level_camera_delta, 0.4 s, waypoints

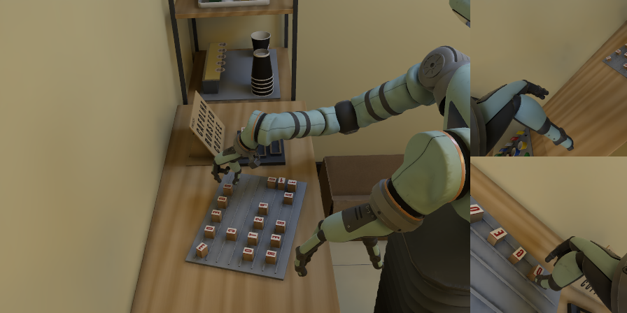R -70 844 970, 0 100 -1, -96 0 27, 18, tips 12 18 104, 13 61 105, 5 36 62. L 110 512 410, 0 100 0, 100 0 -3, 81, tips 13 10 103, 18 -89 104, 3 -89 105. Base. Camera 903, -4 62 79, 100 6 0

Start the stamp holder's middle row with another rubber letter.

R501523501500500500499t500500500m500500499 B500500500
